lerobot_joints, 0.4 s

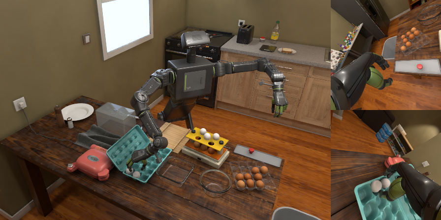R joints 89 47 -120 63 65 -91 120, 496 -535 858, -16 -14 -98, -16 -97 17, 49, tips 15 15 124, 23 79 125, 6 80 125, -10 40 66, -21 39 59. L joints 111 71 -104 98 91 -59 12, 522 351 1053, 0 0 -100, -95 30 0, 34, tips 15 -22 124, 24 -71 125, 6 -71 125, -10 -40 66, -21 -39 60. Torso joints 420. Base. Camera 1577 -769 1910, -80 30 -52, 35 94 1
{"right_j1.pos": 89.1, "right_j2.pos": 47.3, "right_j3.pos": -120.0, "right_j4.pos": 63.1, "right_j5.pos": 65.2, "right_j6.pos": -91.1, "right_j7.pos": 119.6, "right_grip.pos": 51, "right_thumb_x.pos": 15.4, "right_thumb_y.pos": 14.9, "right_thumb_z.pos": 124.3, "right_index_x.pos": 23.4, "right_index_y.pos": 78.8, "right_index_z.pos": 125.4, "right_middle_x.pos": 6.4, "right_middle_y.pos": 79.6, "right_middle_z.pos": 125.2, "right_ring_x.pos": -9.7, "right_ring_y.pos": 40.1, "right_ring_z.pos": 65.7, "right_little_x.pos": -21.4, "right_little_y.pos": 39.5, "right_little_z.pos": 59.4, "left_j1.pos": 111.3, "left_j2.pos": 70.7, "left_j3.pos": -103.5, "left_j4.pos": 98.5, "left_j5.pos": 90.9, "left_j6.pos": -59.1, "left_j7.pos": 11.6, "left_grip.pos": 36, "left_thumb_x.pos": 15.0, "left_thumb_y.pos": -22.2, "left_thumb_z.pos": 124.4, "left_index_x.pos": 24.0, "left_index_y.pos": -71.2, "left_index_z.pos": 125.3, "left_middle_x.pos": 6.5, "left_middle_y.pos": -71.3, "left_middle_z.pos": 125.0, "left_ring_x.pos": -9.8, "left_ring_y.pos": -40.4, "left_ring_z.pos": 66.2, "left_little_x.pos": -20.9, "left_little_y.pos": -39.5, "left_little_z.pos": 59.7, "t1.pos": 419.9, "forward.pos": 0.0, "left.pos": 0.0, "turn_left.pos": 0.0}

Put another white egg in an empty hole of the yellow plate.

{"right_j1.pos": 87.6, "right_j2.pos": 46.5, "right_j3.pos": -119.7, "right_j4.pos": 61.6, "right_j5.pos": 65.1, "right_j6.pos": -90.1, "right_j7.pos": 119.7, "right_grip.pos": 52, "right_thumb_x.pos": 15.5, "right_thumb_y.pos": 14.7, "right_thumb_z.pos": 124.3, "right_index_x.pos": 23.4, "right_index_y.pos": 79.0, "right_index_z.pos": 125.4, "right_middle_x.pos": 6.4, "right_middle_y.pos": 79.6, "right_middle_z.pos": 125.2, "right_ring_x.pos": -9.7, "right_ring_y.pos": 40.2, "right_ring_z.pos": 65.8, "right_little_x.pos": -21.2, "right_little_y.pos": 39.5, "right_little_z.pos": 59.4, "left_j1.pos": 111.3, "left_j2.pos": 70.7, "left_j3.pos": -103.5, "left_j4.pos": 98.4, "left_j5.pos": 90.9, "left_j6.pos": -59.1, "left_j7.pos": 11.6, "left_grip.pos": 35, "left_thumb_x.pos": 15.0, "left_thumb_y.pos": -21.4, "left_thumb_z.pos": 124.0, "left_index_x.pos": 24.0, "left_index_y.pos": -71.0, "left_index_z.pos": 125.3, "left_middle_x.pos": 5.8, "left_middle_y.pos": -71.8, "left_middle_z.pos": 125.6, "left_ring_x.pos": -9.9, "left_ring_y.pos": -40.3, "left_ring_z.pos": 65.3, "left_little_x.pos": -21.4, "left_little_y.pos": -39.5, "left_little_z.pos": 59.0, "t1.pos": 419.8, "forward.pos": 0.1, "left.pos": 0.0, "turn_left.pos": 0.0}
